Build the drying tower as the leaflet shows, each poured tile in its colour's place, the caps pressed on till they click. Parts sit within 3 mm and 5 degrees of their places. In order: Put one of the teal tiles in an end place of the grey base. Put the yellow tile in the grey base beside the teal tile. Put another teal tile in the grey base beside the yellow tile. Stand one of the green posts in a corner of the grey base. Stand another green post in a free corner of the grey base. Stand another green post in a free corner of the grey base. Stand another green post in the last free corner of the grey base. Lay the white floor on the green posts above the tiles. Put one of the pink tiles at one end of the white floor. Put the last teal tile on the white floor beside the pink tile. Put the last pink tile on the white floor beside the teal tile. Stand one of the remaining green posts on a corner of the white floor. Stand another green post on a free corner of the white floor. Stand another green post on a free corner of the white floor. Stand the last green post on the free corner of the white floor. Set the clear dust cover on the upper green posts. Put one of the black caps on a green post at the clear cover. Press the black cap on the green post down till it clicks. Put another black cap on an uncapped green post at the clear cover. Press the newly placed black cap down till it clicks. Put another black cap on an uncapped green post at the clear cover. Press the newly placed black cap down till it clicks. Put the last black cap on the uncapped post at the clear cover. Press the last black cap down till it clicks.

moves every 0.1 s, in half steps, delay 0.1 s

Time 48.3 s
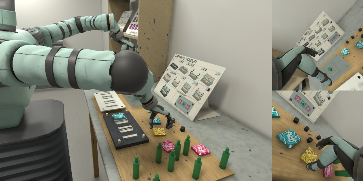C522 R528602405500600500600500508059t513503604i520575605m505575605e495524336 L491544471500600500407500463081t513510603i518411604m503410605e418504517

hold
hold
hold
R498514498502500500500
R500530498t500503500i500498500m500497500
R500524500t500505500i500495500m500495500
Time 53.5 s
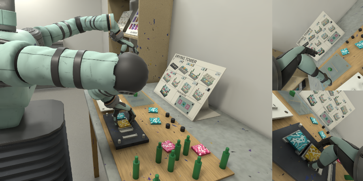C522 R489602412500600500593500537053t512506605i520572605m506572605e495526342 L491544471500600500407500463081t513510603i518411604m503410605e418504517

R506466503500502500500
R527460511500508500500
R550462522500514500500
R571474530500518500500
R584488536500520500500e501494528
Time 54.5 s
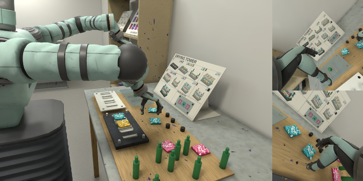C522 R523598426499600500600501509059t512504605i520575605m506575605e495524355 L491545471500600500407500463081t513510603i518411604m503410605e418504517

R521524506502506498500
R506514501500502498500
hold
R498498498
hold
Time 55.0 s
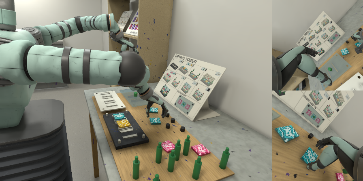C522 R526601427500600500600500506059t512504605i520575605m506575605e495528357 L491544471500600500407500463081t513510603i518411604m503410605e417504517

hold
hold
R498518498
R498536498t500502500i500497500m499497500
R498528498t500504500i500495500m499495500
R498510498m500495500
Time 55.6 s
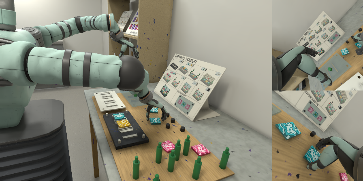C522 R527607427500600500600500506053t512506605i520572605m505572605e494531358 L491545471500600500407500463081t513510603i518411604m503410605e417504517

Rt500504500i500495500m500495500
R498498500t500504500i500495500m500495500
R498498500t500504500i500495500m500495500
Rt500499500i499500500m500495500
Rm500495500
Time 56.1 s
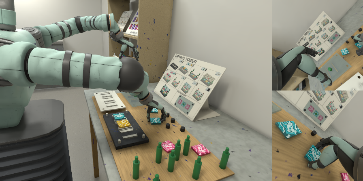C522 R527607427500600500600500506048t512508605i520568605m505569606e494532358 L491544471500600500407500463081t513510603i518411604m503410605e417504517

Rt501503500i499498500m500499500
Rt501512499i500494499m500496499
Rt501519498i500491499m500492498
R496494498t501520497i499490499m500490498
R494480495t501520497i499489499m500489498
R489466489500498500500i499488499
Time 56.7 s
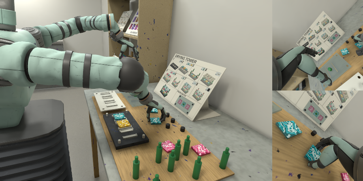C522 R526607427500600500600500506045t512510605i520567605m505567605e494531357 L491545471500600500407500463081t513510603i518411604m503410605e417504517

R471458471500492500500e506464462
R451454452500486500500e506456444
R437462438500482500500
R429472432500480500500
R428482429498480502500
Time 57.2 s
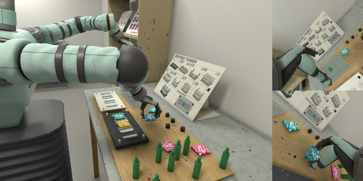C522 R515597416501600501598499518045t512509605i520566606m506567605e495521341 L491544471500600500407500463081t513510603i518411604m503410605e417504517

R428492429498480502500
R429502432500482502500
R437510438500484502500e486502444
R456516459498488500500
R474520477498494502500
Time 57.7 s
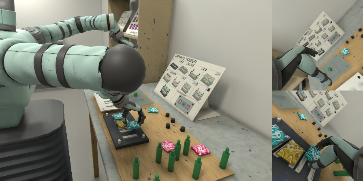C522 R497597398501600500594499534045t512509605i520566606m506567605e492521325 L491545471500600500407500463081t513510603i518411604m503410605e418504517

R489512491500498502500
hold
hold
hold
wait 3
R498504500500500496500
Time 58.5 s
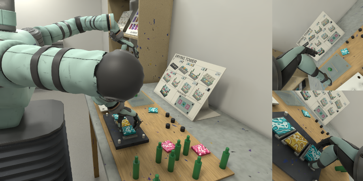C522 R495600396500600500593500536045t512509605i520566606m506567605e492522324 L491544471500600500407500463081t513510603i518411604m503410605e418504517

R500510500503502494500
R500508500502502496500
R498506500
hold
Rt502521497i499489498
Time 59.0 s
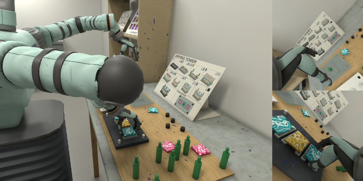C522 R495602397503600501594497535045t512509605i520566606m506567605e492525324 L491544471500600500407500463081t513510603i518411604m503410605e418504517

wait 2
Rt501510499i499494499m500495499
Rt499500500i500500501m500499500
R498496500t500499500i500501500m500501500
Rt500499500i500502500m500502500
Rt500498500i500502500m500502500
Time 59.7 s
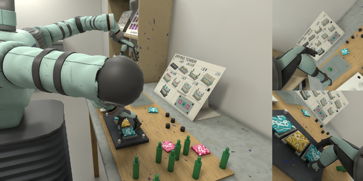C522 R495602397502600501594497535049t512507605i520568606m506569606e492525324 L491544471500600500407500463081t513510603i518411604m503410605e418504517

R498492498t500498500i500503500m500503500
R500480496t500495500i500506500m500506500
R507468491500498500500t501503500i500498500m500496500
R521458472500494500500t501510500i500491500
R538452452498490500500t501512500m500489500
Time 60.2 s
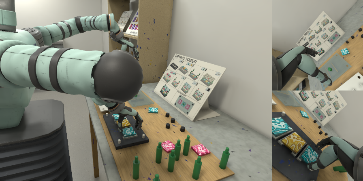C522 R498596394502600501593497537048t513508605i520569606m506568606e490520319 L491545471500600500407500463081t513510603i518411604m503410605e418504517

R550454435498486500500t500506500i500496500m500494500e455446420
R557458428500484502500t500504500i500497500m500495500e447450421
R559462424500484502500t500499500m500499500e443458431
R559468426498484502500t500505499i500495499m500496499
R556474430498486502500t500502500i500499500m500500499
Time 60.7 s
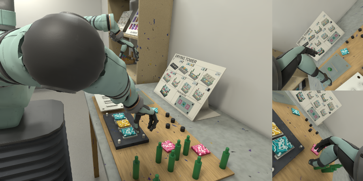C522 R514586374501600500587499550033t513515605i520561606m506561606e475507298 L491544471500600500407500463081t513510603i518411604m503410605e418504517

R552484435500486500500t500502500
R535500456500490500500i500501500m500501500
R517512478498496500500
R505510493498498500500
hold
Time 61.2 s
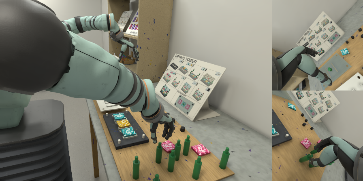C522 R523586364500600500583500556031t513517605i520561605m506561605e471506294 L492544471500600500407500463081t513510603i518411604m503410605e418504517

hold
hold
hold
R496526500
R496554500
R498558500
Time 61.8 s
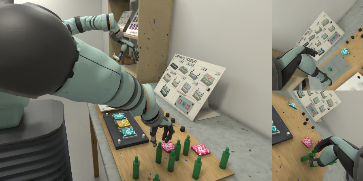C522 R522593364500600500583500556031t513517605i520561605m506561605e473509295 L491544471500600500407500463081t513510603i518411604m503410605e418504517

R498548502t500503500i500497500m500498500
R496530502t500505500i500495500m500495500
R496512500t500505500i500495500
Rt500505500i500495500m500495500
Rt500505500i500495500m500495500
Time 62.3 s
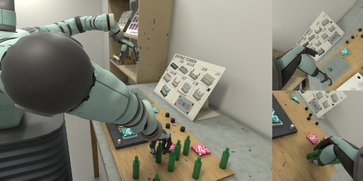C522 R522601364500600500583500556020t513523605i520555605m506555605e475514296 L491544471500600500407500463081t513510603i518411604m503410605e418504517

Ri500495500m500495500
Rt500504500i500494500m500495500
Rt500501500i500499500m499500500
Rt500506498i499498499m500499499
R498494502t501510497i499497498m500497498
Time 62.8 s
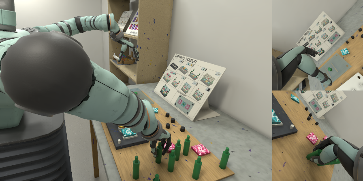C522 R522601364500600500583500556016t513524605i520552606m505553605e475514296 L491544471500600500407500463081t513510603i518411604m503410605e418504517

R495480509t501512496i499495498m500495498
R490466521500498500500t501510497
R479458546500494500500t501510497i499494498
R470456573500490500500e524484533 Le502504500
R464462588500488500500
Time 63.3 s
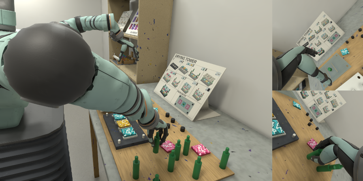C522 R518592374500600500580500560014t513526604i520552605m506553605e477510300 L491544471500600500407500463081t513510603i518411604m503410605e418504517

R461468596500488500500
R459474598500488500500
R459480598500486500500
R458482600500486500500e541500581
R459484598500488500500e537498585
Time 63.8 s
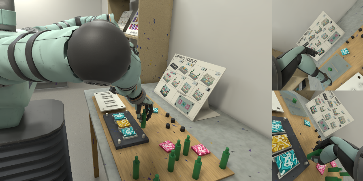C522 R508586401500600499572500569013t513526604i520552605m506553605e488510317 L492544471500600500407500463081t513510603i518411604m503410605e418504517

R459488598502488500500e530502586
R458492600502486500500
R458496600502486500500
R459502598500488500500
R461508592500488500500
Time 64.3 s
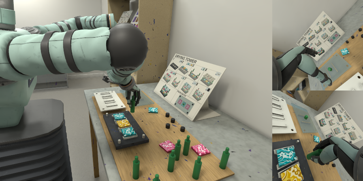C522 R496586429500600499563501577013t513526604i520552605m506553605e495512343 L491545471500600500407500463081t513510603i518411604m503410605e418504517

R464516582502488500500e503520583
R476524554
R487526525502496498500
R495514507t500508498i499495499
Rt500506498i499496499
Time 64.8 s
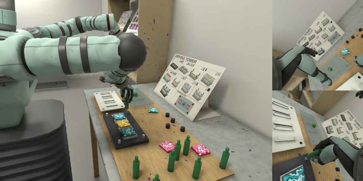C522 R491592442500600500558500581014t513526604i520552605m506553605e495518357 L491544471500600500407500463081t513510603i518411604m503410605e418504517

hold
Rm500496499
R498498498t500508498
hold
hold
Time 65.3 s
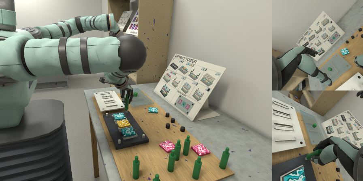C522 R491592442500600500558500581014t513525604i520552605m506552605e495518356 L491545471500600500407500463081t513510603i518411604m503410605e418504517

R500498496t501508498
hold
Rt501509498
Rm499496498
Ri499495499
Rm500495498
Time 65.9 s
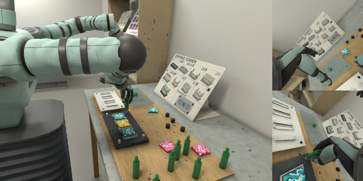C522 R491592442500600500558500581014t513526604i520552605m505552605e495518356 L491544471500600500407500463081t513510603i518411604m503410605e418504517

hold
hold
hold
R496498498t501510497
R494500495502502498500
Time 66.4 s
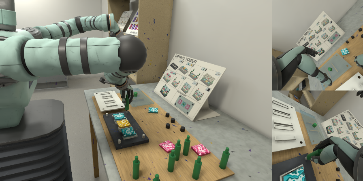C522 R491592442500600500558500581014t513525604i520551606m506552605e495518356 L491544471500600500407500463081t513510603i518411604m503410605e418504517

R494504495504502496500i499495498
R496506498m499495498
R498508498
R498508498
R498508498
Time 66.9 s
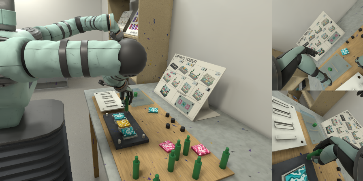C522 R491595441502600502559497581014t513526604i520551605m505552605e495521356 L491544471500600500407500463081t513510603i518411604m503410605e418504517

R498508498
R498508500t501507498i500496499m500496498
R498504500
hold
Rm500497499
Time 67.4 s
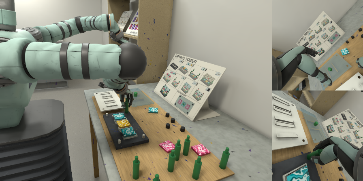C522 R491597441502600502559497581014t513525604i520551605m505552605e495523356 L491544471500600500407500463081t513510603i518411604m503410605e418504517

hold
Rt500506499i499497499m500498499
R498496498t500502500i500499500m500499500
Rt500499500i500501500m500501500
Rt500499500
Rt500498500i500502500m500502500
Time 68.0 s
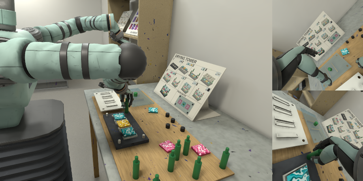C522 R491597441502600502559497581016t513524605i521552605m505553605e495522356 L491544471500600500407500463081t513510603i518411604m503410605e418504517

R498494498t500498500i500503500m500502500
R498490498t500494500i500507500m500506500
R498476500i500507500m500506500
R498460500m500505500
R498442498
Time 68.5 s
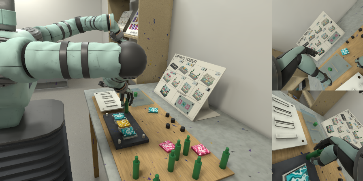C522 R491592441502600502559497581029t513518605i521560605m505560605e495519355 L491544471500600500407500463081t513510603i518411604m503410605e418504517

R501432494
R512444479500496500500i499501500e497456471
R531466459500494500500e498468451
R549480439500492502500
R563486425498488502500
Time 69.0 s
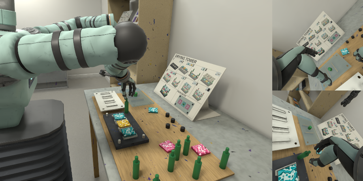C522 R496580435502600502556497583031t513518605i520561605m505561605e494509344 L491544471500600500407500463081t513510603i518411604m503410605e418504517

R566492419498488500500
R566494419500488500500
R566496419500488500500
R565498421498488500500
R565500421498488500500
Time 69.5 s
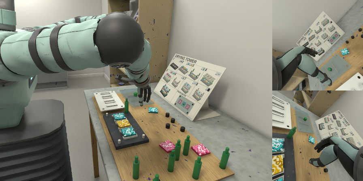C522 R515579413501600502546498589031t512518605i520561605m505561605e490507323 L491544471500600500407500463081t513510603i518411604m503410605e418504517

R565500421498488500500
R565502421498488500500
R563504421498488500500
R563506421498486500500
R563506423498486500500
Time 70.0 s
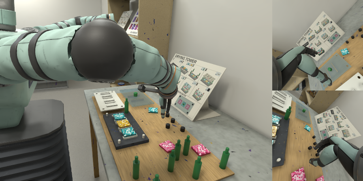C522 R534581391500600501536499593031t512518605i520561605m505561605e486513312 L491544471500600500407500463081t513510603i518411604m503410605e418504517

R561510426500488500500
R554514434500490498500
R535518454498494498500
R517518476498496500500e507516511
R505510491e507506511
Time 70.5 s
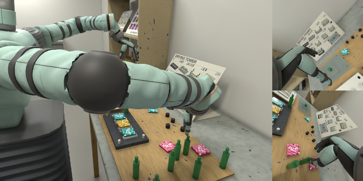C522 R548586373499600500527500596031t512518605i520561605m505561605e486521311 L492544471500600500407500463081t513510603i518411604m503410605e418504517

hold
R498496502
hold
hold
hold
R498496504
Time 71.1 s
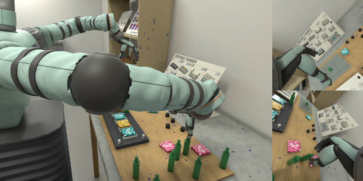C522 R548586373500600500527500596031t513518605i520561605m505561605e486521311 L492544471500600500407500463081t513510603i518411604m503410605e418504517

R496494504
hold
R498496502
hold
hold
R496526500
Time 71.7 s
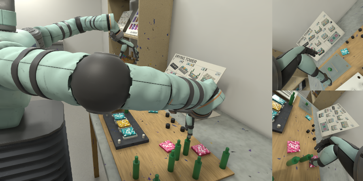C522 R548587374500600500527500596031t512518605i520561605m505561605e487521311 L491544471500600500407500463081t513510603i518411604m503410605e418504517

R496554500
R498558500500500498500
R498550500t500503500i500497500m500498500
R496532502t500506500i500495500m500495500
R498512500i500495500
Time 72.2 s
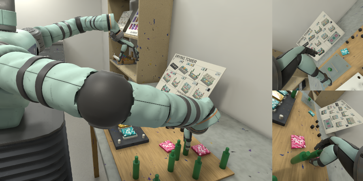C522 R548600374500600500527500596027t513520605i520559606m505559605e487529313 L492545471500600500407500463081t513510603i518411604m503410605e418504517

Rt500505500i500494500m500495500
R496496502t500504500i500494500m500495500
Rt500504500i500494500m500495500
Ri500494500m500495500
Rt500500499i500499500m500495500
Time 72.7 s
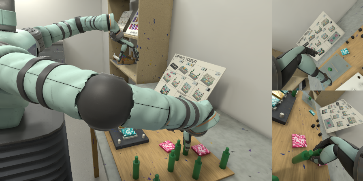C522 R548601374500600500527500596015t512524605i520552606m505552605e487530313 L491544471500600500407500463081t513510603i518411604m503410605e418504517

Rt500504499i500497499m500499500
R498494500t501510497i499496498m500499498
R498480500t501513497i499495498m500498498
R494464501500502500500t501510498
R485444506e495460491
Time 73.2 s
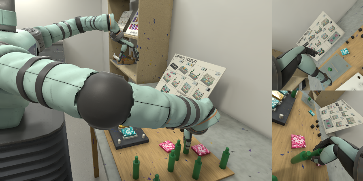C522 R548597374500600500528500596014t512526604i520552606m505551605e487528312 L492544471500600500407500463081t513510603i518411604m503410605e418504517

R472430513500502500500
R453432521500506500500t501510497i499494498m500496498
R434444531500510500500t502511497i499493498
R421464537500510502500m500495498
R415486539500510502500
